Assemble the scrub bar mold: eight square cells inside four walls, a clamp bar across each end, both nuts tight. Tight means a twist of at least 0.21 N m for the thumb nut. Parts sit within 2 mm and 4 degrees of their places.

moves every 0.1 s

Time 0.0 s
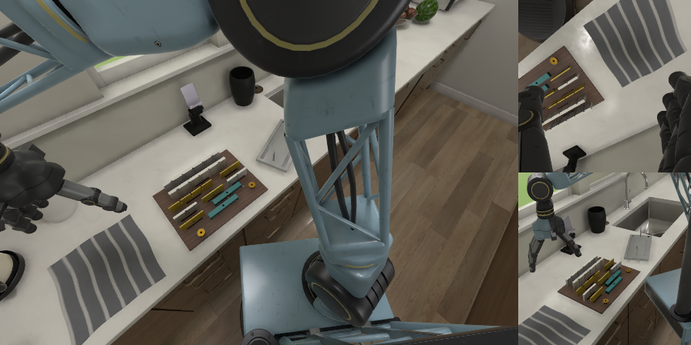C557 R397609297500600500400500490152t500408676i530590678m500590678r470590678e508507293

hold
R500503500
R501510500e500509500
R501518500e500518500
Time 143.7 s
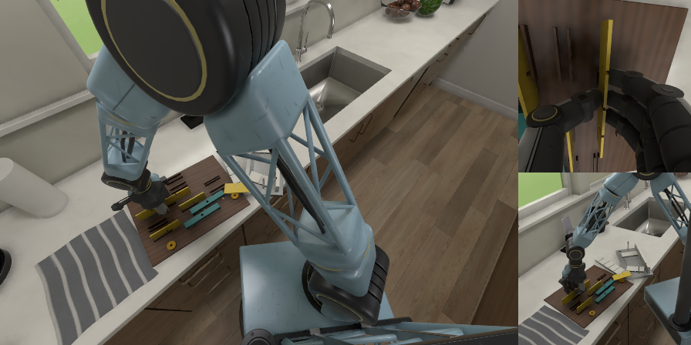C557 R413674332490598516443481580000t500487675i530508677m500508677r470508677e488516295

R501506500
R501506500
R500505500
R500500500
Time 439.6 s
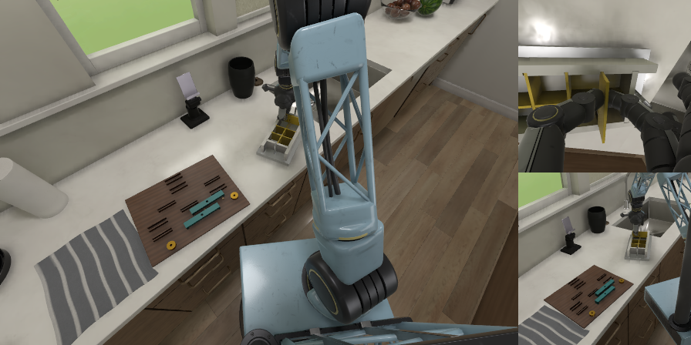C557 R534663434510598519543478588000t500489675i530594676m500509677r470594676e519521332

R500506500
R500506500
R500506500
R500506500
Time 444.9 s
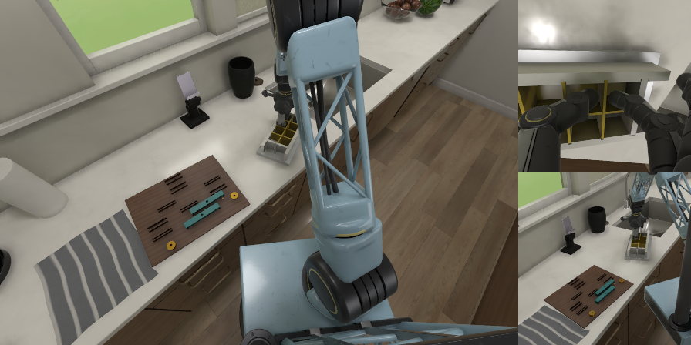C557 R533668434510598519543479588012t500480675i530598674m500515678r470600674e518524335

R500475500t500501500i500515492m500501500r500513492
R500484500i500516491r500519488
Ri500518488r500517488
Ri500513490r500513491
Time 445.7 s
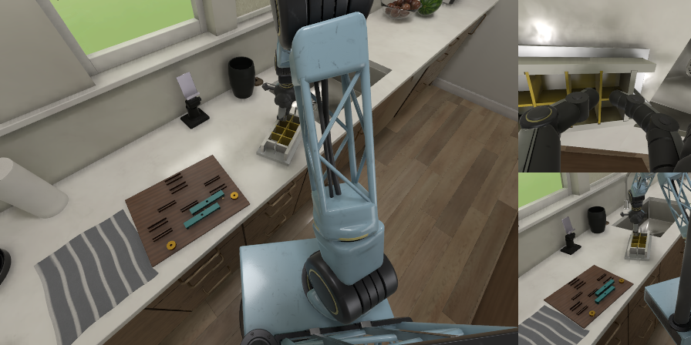C557 R533661434510598519543478588012t500481676i530625657m500516678r470625657e519521331

R499492500500499500500t500494500m500507500
R498485497500498500500t500491500i500502498m500510500r500503497
R492483488499492500500t500489500i500504496m500511500
R485487478499486500500t500488500m500512500
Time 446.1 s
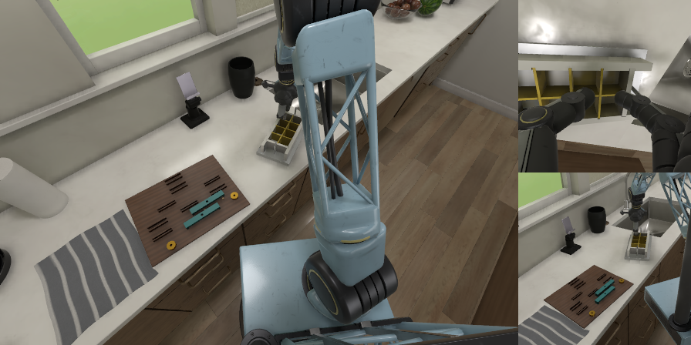C557 R532657432509598519539479590028t500474676i530622660m500525678r470622660e520518328

R477493468498478501500t500487500m500512500
R472497460498473501500t500487500i500503497m500512500
R469499456497470500500t500487500m500512500
R467500454497470500500t500488500i500503497m500512500
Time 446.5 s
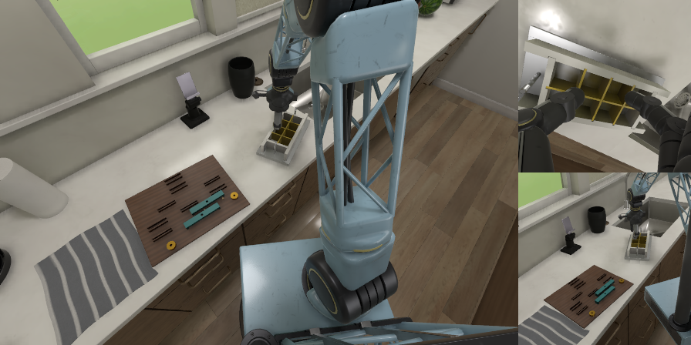C557 R521655418502598519505481598056t500460676i530621660m500539678r470622659e525511318

R466500455497470500500t500487500m500512500
R468500455497470500500t500487500m500512500
R467500454497469500500t500487500i500503497m500512500
R467500454497469500500t500487500m500512500
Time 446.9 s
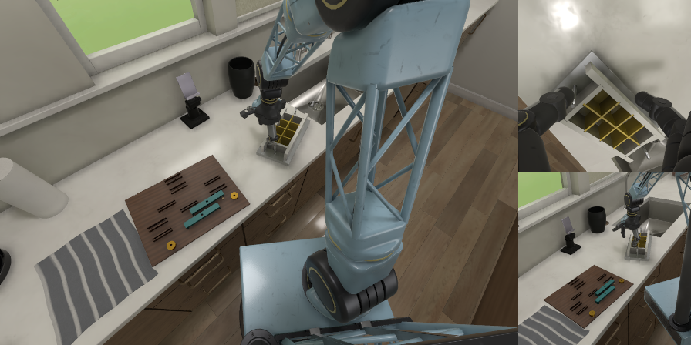C557 R507655399495599515464484592084t500446676i530621661m500553678r470622659e530506308

R467500455497470499500t500487500m500512500
R467500455497470498500t500487500i500503497m500512500
R466500455497470498500t500487500m500512500
R467500455497470498500t500486500m500512500
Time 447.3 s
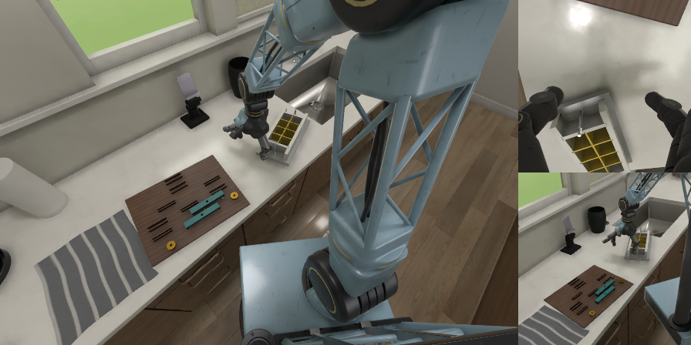C557 R493655381493599509428488568113t500431676i530619662m500567678r470622659e531503301

R467500455497470499500t500488500i500503497m500511500
R466500455498469498500t500488500m500511500
R466500455498469498500t500489500i500506494m500511500
R466500455498470498500t500491500m500509500
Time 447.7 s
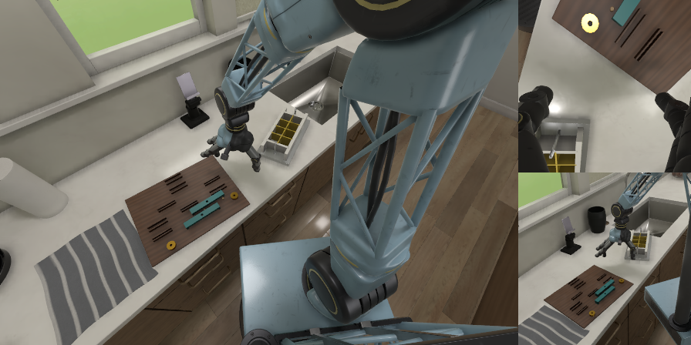C557 R480655363493600504405492532141t500417676i530618663m500582678r470622659e530502296

R467500455498470498500
R467500455499470498500t500496500
R466500454500470498500
R466500454500470498500
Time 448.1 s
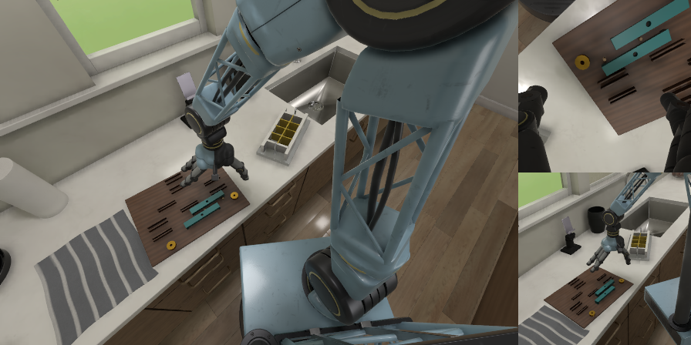C557 R466655345496600500401496489152t500411676i530619662m500587678r470622659e527501292

R466500455500470498500
R468500457500471498500
R473500463500475498500
R479499471500481499500
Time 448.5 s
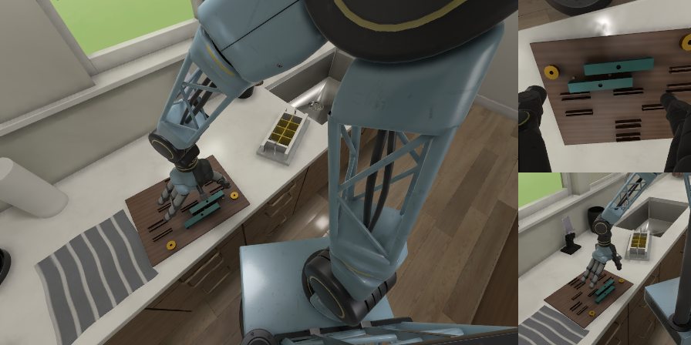C557 R453655328500600500413500451152t500410676i530619662m500587678r470622659e523502290

R487500483500489500500
R494501492499495500500
R499510498
R500520500
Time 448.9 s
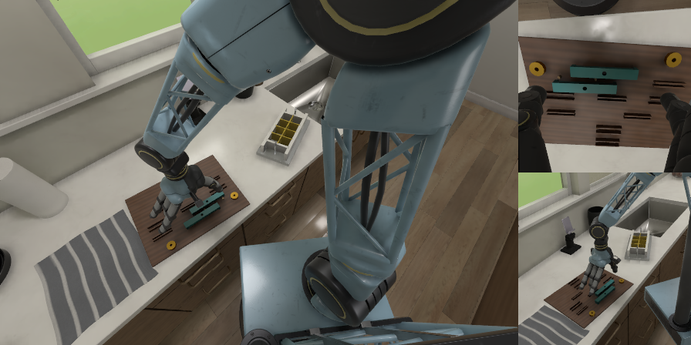C557 R449656323500600500419500442152t500410676i530619662m500587678r470622659e521502291

R500533500e479509516
R500538500
R500532500
R500521500
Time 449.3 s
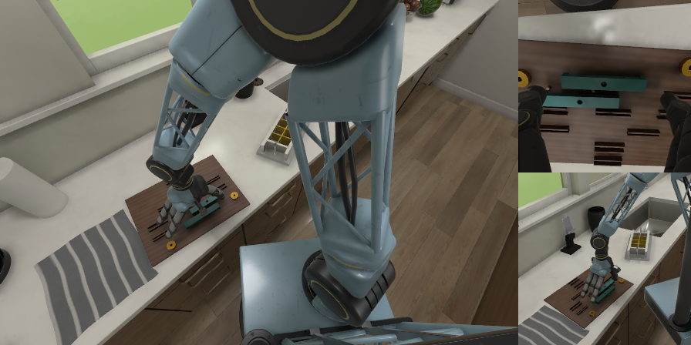C557 R450670323501600499419500442152t500410676i530619662m500587678r470622659e512507298

R501509500
hold
hold
hold
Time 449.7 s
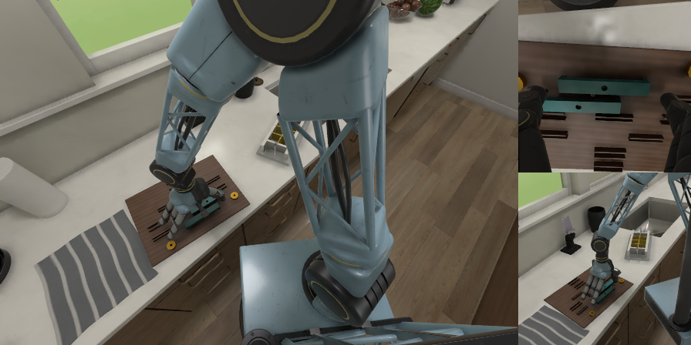C557 R449672323500600499419500442152t500410676i530619662m500587678r470622659e510508299

hold
R501503499
R502506498500499500500
R502511498
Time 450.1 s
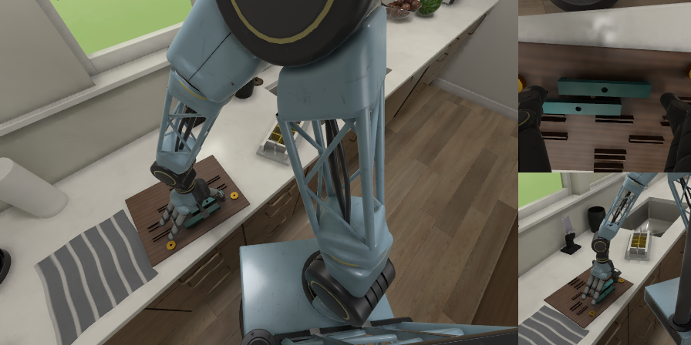C557 R450673323500600500419500442152t500410676i530619662m500587678r470622659e510508300

R501513499
R500514500
R500512500
R500508500
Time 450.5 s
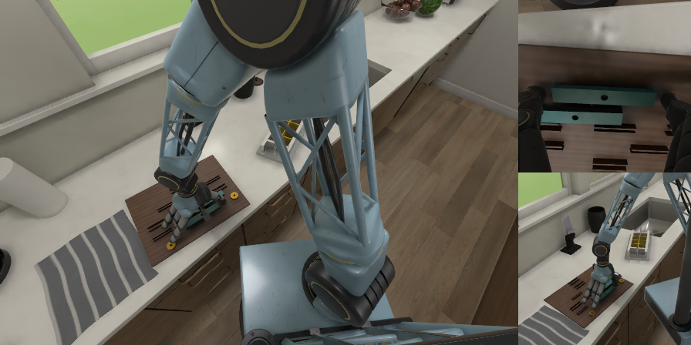C557 R450679322500600499419500441152t500410676i530619662m500587678r470622659e506510302

R501503500
hold
hold
hold
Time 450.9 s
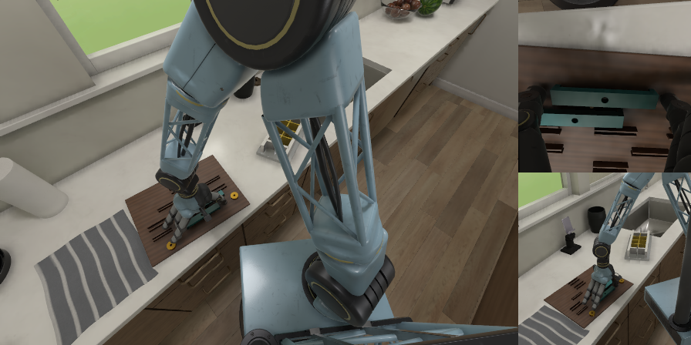C557 R450679322500600500419500441152t500410676i530619662m500587678r470622659e505511303

Rt500503500m500497500r500502498
Rt500505500m500495500
hold
Rt500504500m500496500
Rm500496500
Rt500503500m500495500
Rm500496500
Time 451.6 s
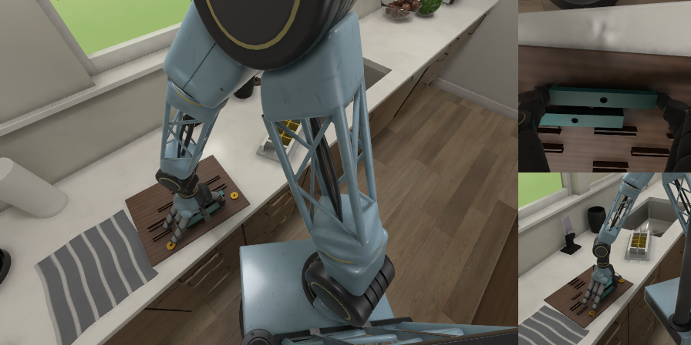C557 R450679322500600500419500441137t500417676i530619662m500578678r470621660e505511303

Rt500503500m500496500
Rt500504501i500505495m500492502
Rt500517503i500502498m500472503r500499500
Rt500529504i500499501m500453501r500496503
Rt500534504i500495504m500448499r500493505
Rt500535503i500494504m500447497r500494504
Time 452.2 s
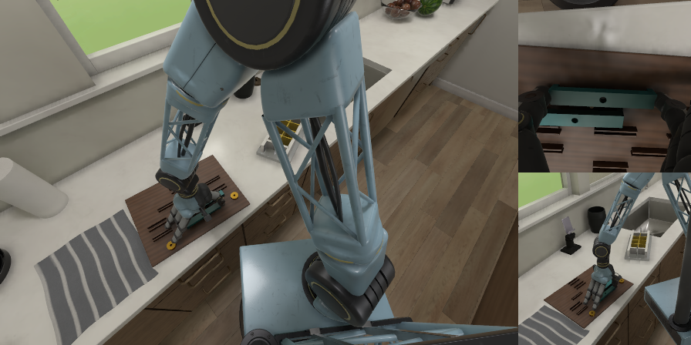C557 R450679322500600499419500441132t500419677i530616664m500574679r470614666e506511303

Ri500494505r500496503
Ri500494504
Ri500492505r500501499
hold
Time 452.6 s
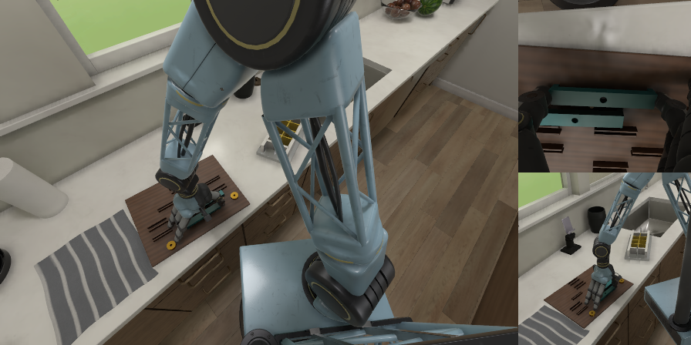C557 R450679322500600500419500441132t500420677i530608670m500575679r470608670e505511303

R500499500
R500494500i500496502
R502486501
R508470507500503500500i500496502r500504497
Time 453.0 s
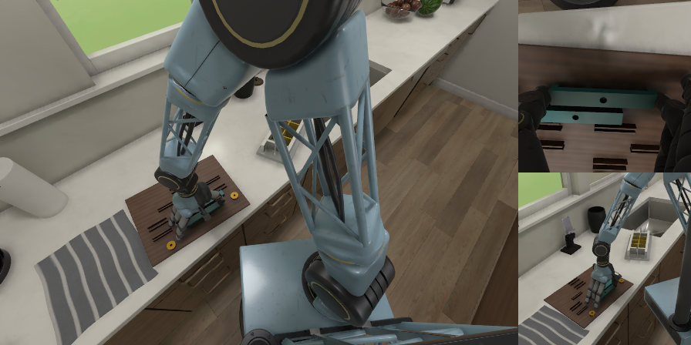C557 R450677322500600500419500441132t500420676i530602673m500574679r470603673e508509302

R515457516500507500500i500496502
R527452529500512500500
R538457540500517500500
R545472547500520500500i500497501
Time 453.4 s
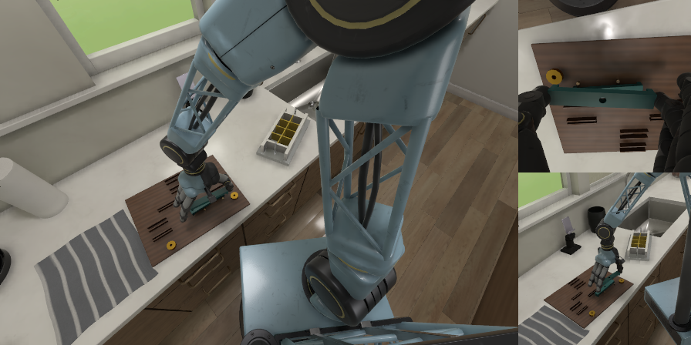C557 R460660333500600500411500454132t500419677i530599675m500574679r470601674e523502292

R547486550500521499500
R548497551499522499500
R548500552500522499500i500498501
R550501551500522499500
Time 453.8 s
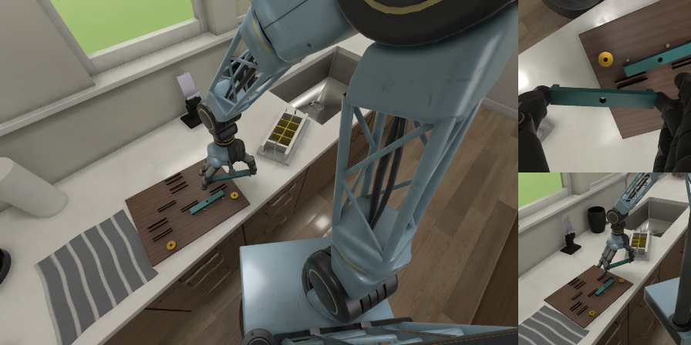C557 R479656353499600499401499483132t500419677i530596676m500574679r470601674e531501294

R549500551500522499500
R548500552500522499500
R548500551501521499500
R548500550501521499500
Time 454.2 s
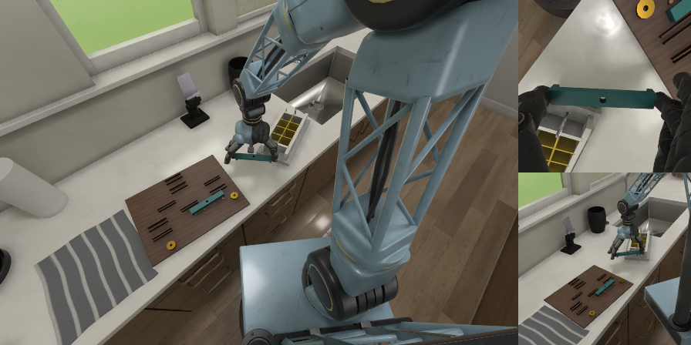C557 R499656373500600499401500514132t500419677i530595676m500574679r470601674e534503302

R547500549501521500500
R542501545500519500500
R535503537501516499500
R523507524501510499500
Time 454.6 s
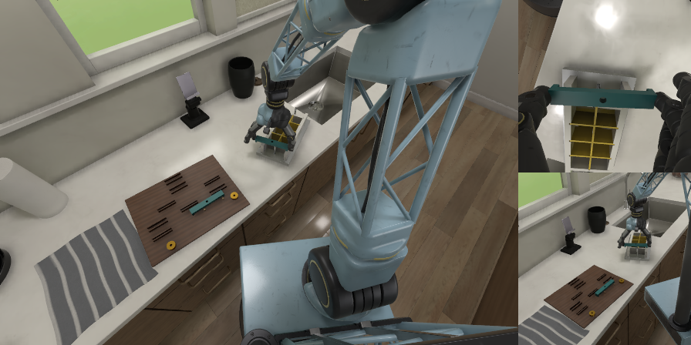C557 R517657391499600499408500540132t500419677i530595677m500574679r470601674e537506311

R511509512501505499500
R504507504
hold
hold
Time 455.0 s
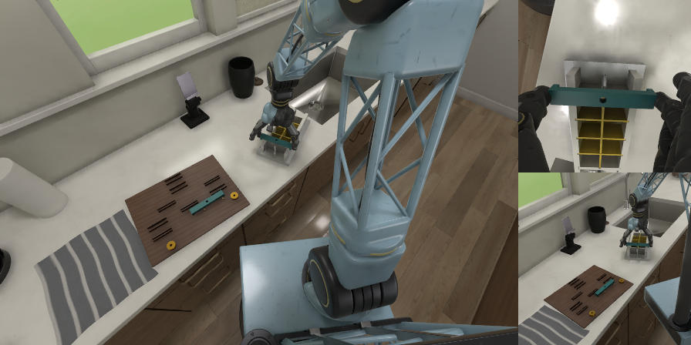C557 R520659394500600499410500544132t500419677i530595677m500574679r470601674e537508314

hold
R500500500
hold
R499501499
R498503499500500501500
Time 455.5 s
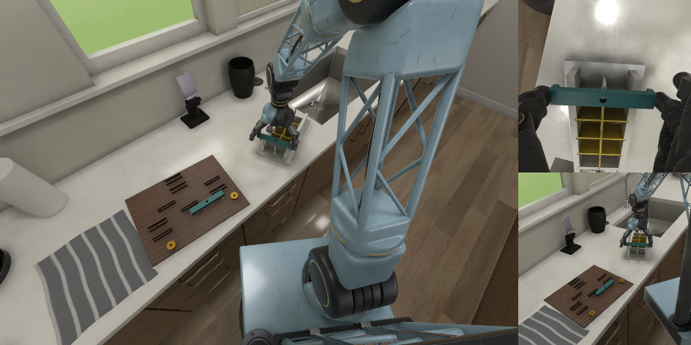C557 R519659394500600499410500544132t500419677i530595677m500574679r470601674e537508314

R498505499
R500506500
R500506500
R500506500
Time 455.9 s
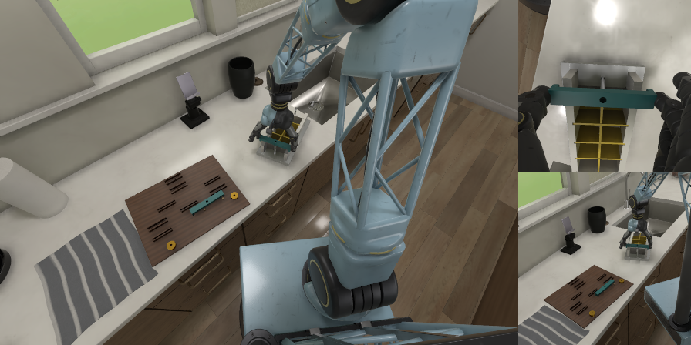C557 R519662394499600499410500544132t500419677i530595677m500574679r470601674e537509316

R500506499
R500506500
R500506500
R500506500
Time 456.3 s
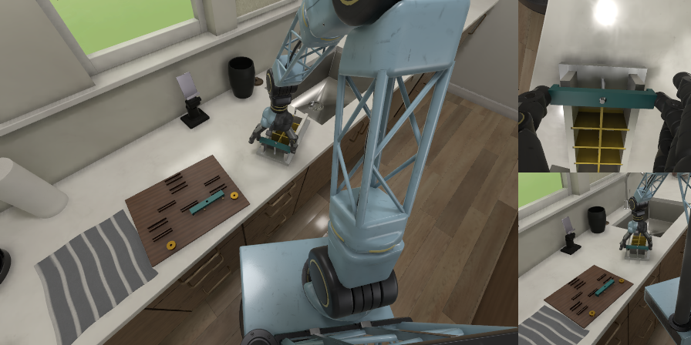C557 R519664394499600499410500544132t500419677i530595677m500574679r470601674e536510318

R500506499
R500500500
hold
hold
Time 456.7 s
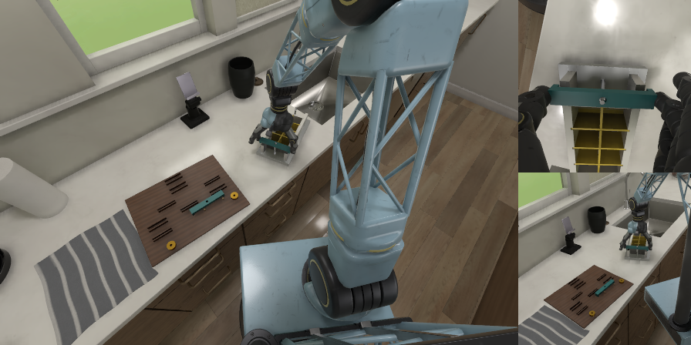C557 R519665394499600499410500544132t500419677i530595677m500574679r470601674e536510318

hold
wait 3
R500502500
R500504499
R500506499
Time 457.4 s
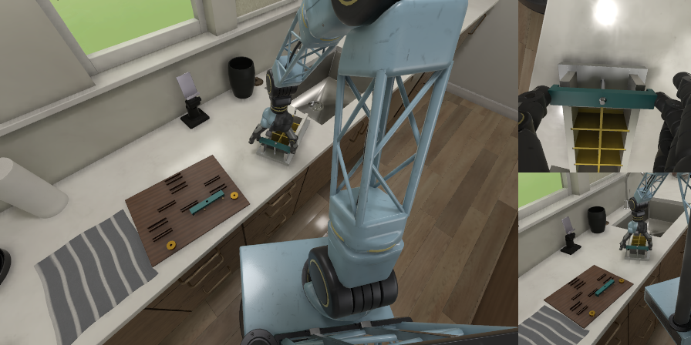C557 R519665394499600500410500544132t500419677i530595677m500574679r470601674e536510318

R500500500
hold
hold
hold
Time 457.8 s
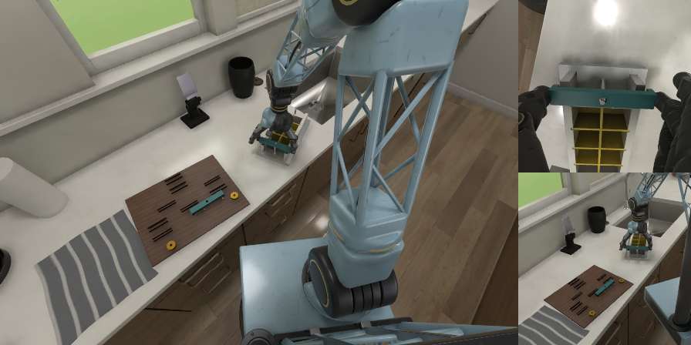C557 R519665394499600499410500544132t500419677i530595677m500574679r470601674e536510318

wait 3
R500502500
R500504500
R500507500
R500509500
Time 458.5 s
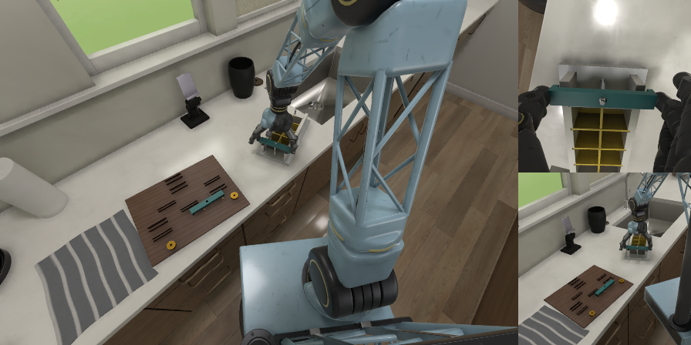C557 R519665394499600500410500544132t500419676i530595677m500574679r470601674e536510319

R500500500
hold
hold
hold
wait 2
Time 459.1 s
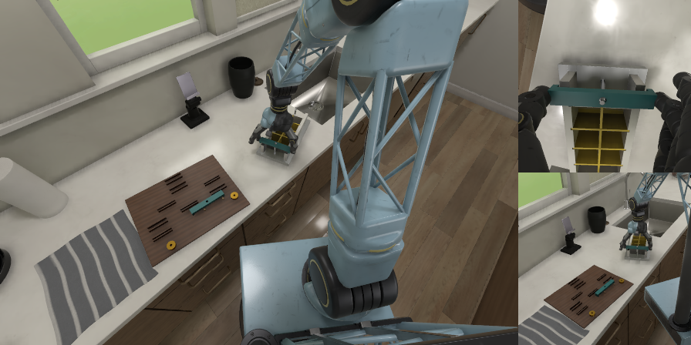C557 R519665394499600499410500544132t500419676i530595677m500574679r470601674e536510318

R501501500
R501504500
R500506500
R500506500
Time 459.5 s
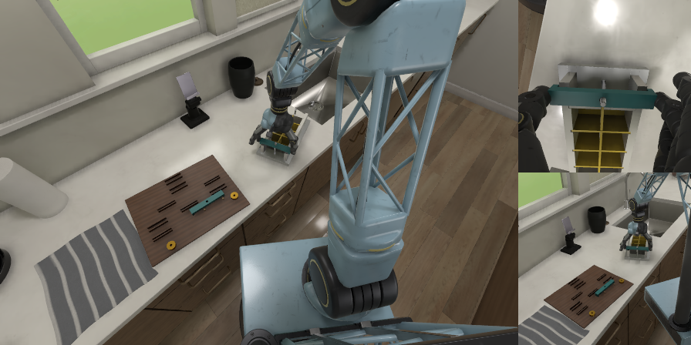C557 R519666394499600499410500544132t500419676i530595677m500574679r470601674e536510319

R500505500
R500506500
hold
hold
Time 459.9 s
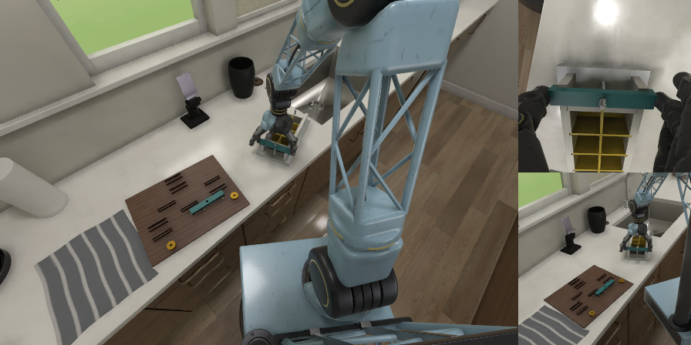C557 R519667394499600499410500544132t500419676i530595677m500574679r470601674e536511320

R500500500
hold
hold
hold
R500500500
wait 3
R500502500t500528503m500457500r500506497
R500503500t500510502m500484502r500502499
Rt500499500m500500501r500499500
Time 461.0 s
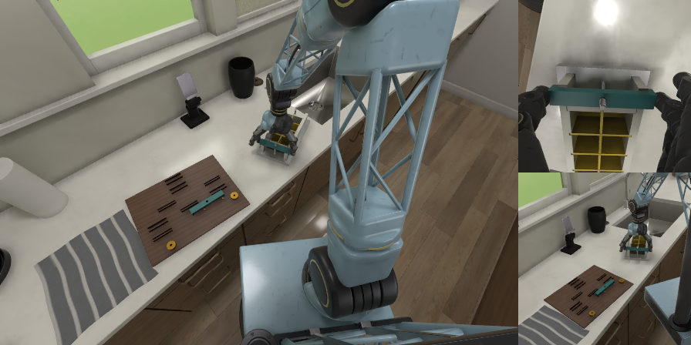C557 R519668394499600499410500544133t500418676i530595677m500575678r470604673e536511320

Rm500501500r500497502
hold
Rt500500501m500500501r500497502
Rt500498500i500505497m500503500r500504498
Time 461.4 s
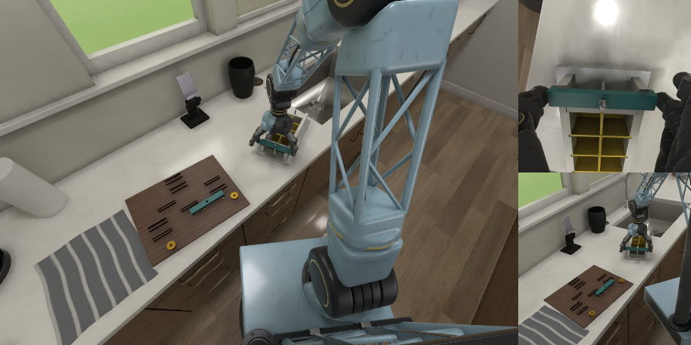C557 R519668394499600499410500544138t500416676i530595676m500577679r470601675e536511321

Rt500495500i500512493m500508500r500510494
Rt500494500i500519489r500512492
Rt500497500i500520488r500516489
Rt500501500i500517488m500501500r500510493
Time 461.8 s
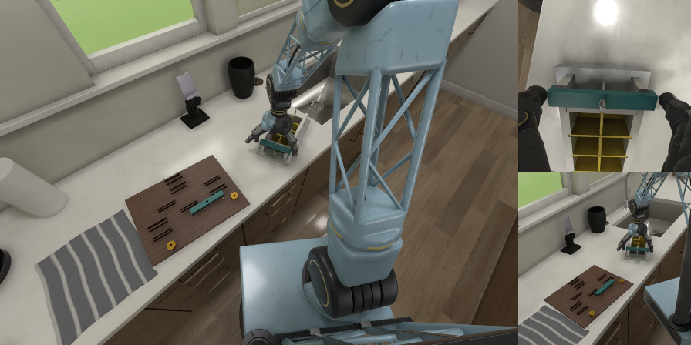C557 R519668394499600499410500544151t500411676i530615665m500585678r470615665e536511321

Ri500511491r500508493
Ri500507494r500506495
R500498500t500498500m500502500r500507494
R500494500
